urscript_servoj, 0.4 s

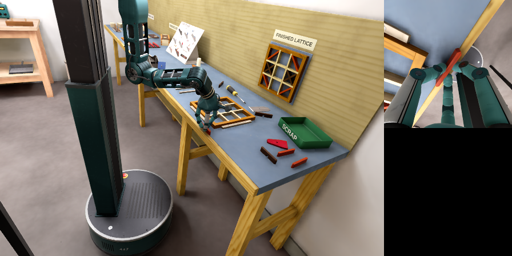R joints 28 -6 111 31 -79 130, 378 -94 884, 0 0 -100, -92 -40 0, 14, tips 0 -12 154, 14 8 155, -14 8 155. Torso joints 787. Base. Camera 216 -885 1393, 11 83 -55, 99 -7 10
servoj([0.4823, -0.1017, 1.9401, 0.5333, -1.3767, 2.2722])
rq_move(232)
set_thumb([0.000, -0.012, 0.154])
set_index([0.014, 0.008, 0.155])
set_middle([-0.014, 0.008, 0.155])
set_torso([0.787])
set_base([0.000, 0.000, 0.0000])

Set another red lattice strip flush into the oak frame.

servoj([0.4364, -0.0385, 2.0044, 0.5579, -1.5408, 2.2658])
rq_move(254)
set_thumb([0.000, 0.003, 0.148])
set_index([0.003, 0.002, 0.149])
set_middle([-0.002, 0.002, 0.149])
set_base([0.000, 0.000, 0.0001])
